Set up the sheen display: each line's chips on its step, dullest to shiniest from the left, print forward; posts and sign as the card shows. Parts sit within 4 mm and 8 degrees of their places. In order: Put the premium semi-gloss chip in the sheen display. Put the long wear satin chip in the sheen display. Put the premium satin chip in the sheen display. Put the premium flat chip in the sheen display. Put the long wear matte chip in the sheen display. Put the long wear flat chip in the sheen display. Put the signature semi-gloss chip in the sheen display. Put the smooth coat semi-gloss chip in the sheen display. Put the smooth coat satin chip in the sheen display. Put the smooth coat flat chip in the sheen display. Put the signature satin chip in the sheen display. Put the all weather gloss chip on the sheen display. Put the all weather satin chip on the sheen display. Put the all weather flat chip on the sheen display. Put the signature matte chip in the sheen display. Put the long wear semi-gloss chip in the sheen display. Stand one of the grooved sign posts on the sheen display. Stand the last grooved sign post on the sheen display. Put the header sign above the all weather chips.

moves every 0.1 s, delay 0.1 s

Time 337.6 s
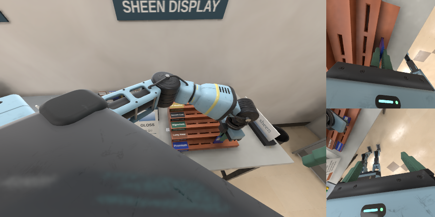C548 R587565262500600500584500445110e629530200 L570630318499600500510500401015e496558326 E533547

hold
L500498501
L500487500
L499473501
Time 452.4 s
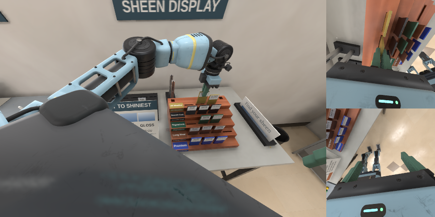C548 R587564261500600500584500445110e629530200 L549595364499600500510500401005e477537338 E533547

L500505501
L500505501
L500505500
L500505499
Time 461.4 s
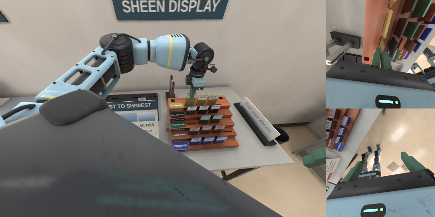C548 R587565261500600500584500445110e629530200 L533597363500600500510500400005e459536344 E533547

L500506500
L500505500
L500505500
L500505500
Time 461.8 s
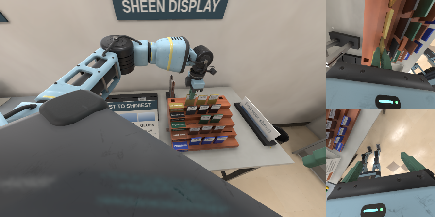C548 R587565261500600500584500445110e629530200 L533599363500600500510500400005e459537345 E533547

L500505500
L500505500
L500505500
hold
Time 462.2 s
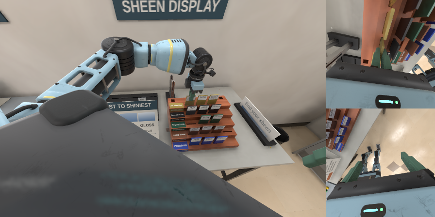C548 R587565261500600500584500445110e629530200 L533602363500600500510500400005e459538345 E533547

hold
hold
hold
L500501500500500500523
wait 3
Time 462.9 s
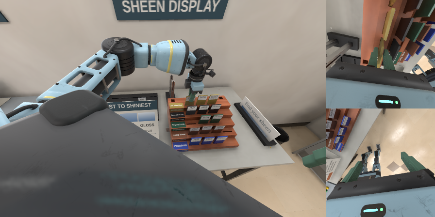C548 R587565261500600500584500445110e629530200 L533602363500600500510500400023e459539345 E533547

L500495500
L500483500
L494474500
L478473502
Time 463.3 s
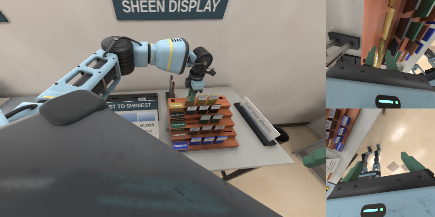C548 R587565261500600500584500445110e629530200 L533599363500600500510500400028e459537345 E533547

L460483503500501500500
L448499503
L441511503499501500500
L439515504e443505497
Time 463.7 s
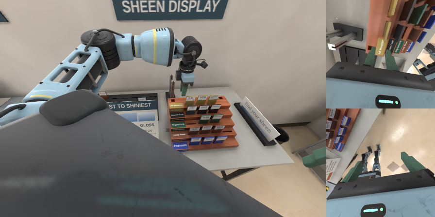C548 R587565261500600500584500445110e629530200 L518592364500600501509501400028e443534346 E533547

L439515504499501500503
L439514503499502501500
L440515503
L439516504500501500500
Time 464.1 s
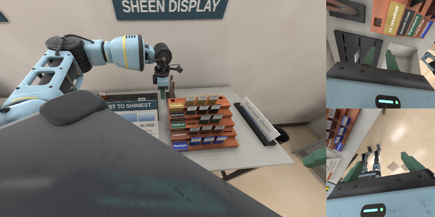C548 R587564261500600500584500445110e629530200 L491598365500600500507500400031e418537343 E533547

L439515504500501500500
L440514504
L440515504500501501500
L440515504500502500500
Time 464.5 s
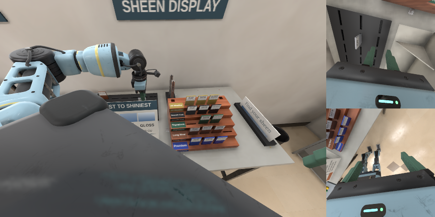C548 R587564261500600500584500445110e629530200 L468604367500600500505500400031e395543333 E533547

L441515504
L443514504
L449513503500501501500
L458510503
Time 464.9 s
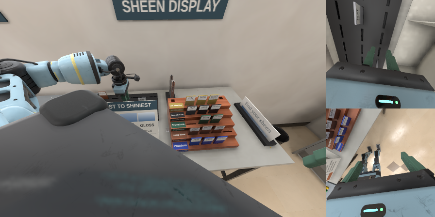C548 R587564261500600500584500445110e629530200 L438612368501600500504500400031e380547319 E533547

L467509503
L478508502
L488507501
L495504500
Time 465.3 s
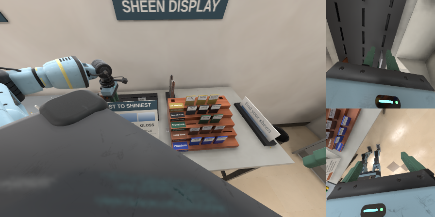C548 R587564261500600500584500445110e629530200 L423616369500600500503500400031e374548312 E533547

L499501500
hold
L501499500500501500500
hold
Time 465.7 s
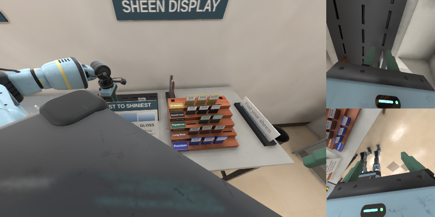C548 R587564261500600500583500445110e629530200 L422617369500600500503500400031e373548311 E533547

L500500500
B499501501
B495506503
B489514507
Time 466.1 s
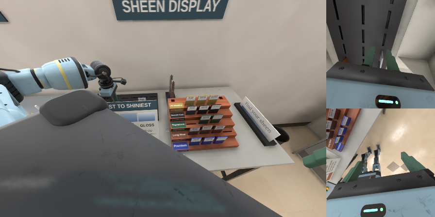C548 R587564261500600500584500445110e628530200 L422617369500600500502500400031e373548311 E533547

B483522510
B479528512
B477530513
B477529514
